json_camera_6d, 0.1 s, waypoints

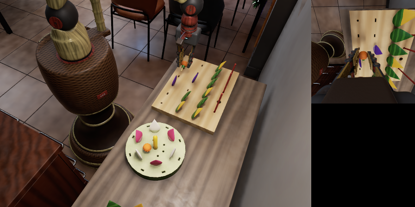R 132 -188 1012, 2 60 80, 90 35 -28, 29. Base. Camera 1640, -1 -60 -80
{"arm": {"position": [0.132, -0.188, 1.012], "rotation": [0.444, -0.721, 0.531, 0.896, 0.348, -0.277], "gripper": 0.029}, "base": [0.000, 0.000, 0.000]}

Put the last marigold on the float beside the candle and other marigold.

{"arm": {"position": [0.138, -0.195, 0.985], "rotation": [0.430, -0.728, 0.534, 0.903, 0.334, -0.271], "gripper": 0.028}, "base": [0.001, 0.000, 0.000]}
